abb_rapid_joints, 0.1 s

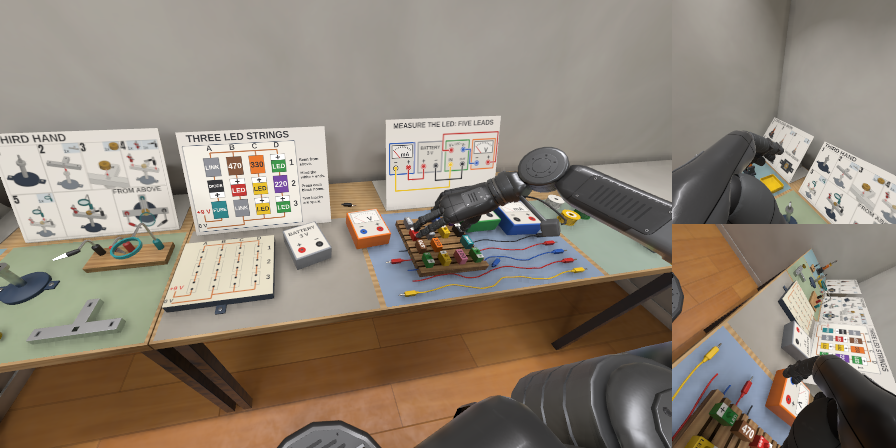R joints 102 102 -97 106 120 -62 -83, 365 -460 151, 33 -9 -94, 29 96 1, 96, tips 15 -12 123, 24 105 124, 6 106 125, -10 40 66, -21 39 60. L joints 62 75 -11 134 49 -95 99, 433 368 441, 77 -22 -60, -50 -79 -35, 96, tips 15 12 123, 21 -106 124, 4 -106 125, -13 -107 122, -28 -104 102. Torso joints 264. Base. Head -25 40. Camera 98 -37 559, 65 -33 -69, -43 -90 3
T_ROB_R: MoveAbsJ [101.7,101.9,-97.2,106.0,120.4,-62.4,-83.2], vmax, fine, tool0;
T_ROB_R: g_MoveTo 96.0;
T_ROB_R: Set_thumb [15.1,-12.3,123.0];
T_ROB_R: Set_index [23.8,105.4,124.3];
T_ROB_R: Set_middle [6.2,106.3,125.3];
T_ROB_R: Set_ring [-10.0,40.4,66.3];
T_ROB_R: Set_little [-21.1,39.0,59.8];
T_ROB_L: MoveAbsJ [62.2,74.5,-10.8,134.0,48.7,-95.0,99.1], vmax, fine, tool0;
T_ROB_L: g_MoveTo 96.0;
T_ROB_L: Set_thumb [15.0,12.0,123.1];
T_ROB_L: Set_index [21.1,-105.6,124.2];
T_ROB_L: Set_middle [4.0,-106.2,125.3];
T_ROB_L: Set_ring [-12.6,-106.9,121.5];
T_ROB_L: Set_little [-28.2,-104.4,102.2];
Set_torso [264.5];
Set_base [0.0,0.0,0.0];
Set_head [-25.5,40.0];

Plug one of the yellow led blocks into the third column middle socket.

T_ROB_R: MoveAbsJ [101.7,102.1,-97.1,105.9,120.5,-62.7,-83.4], vmax, fine, tool0;
T_ROB_R: Set_thumb [15.1,-8.3,124.0];
T_ROB_R: Set_index [23.8,98.4,125.3];
T_ROB_R: Set_middle [6.2,102.3,125.3];
T_ROB_R: Set_ring [-10.0,40.6,66.2];
T_ROB_R: Set_little [-21.5,38.1,60.3];
Set_base [-0.1,-0.1,0.0];
Set_head [-25.3,40.0];
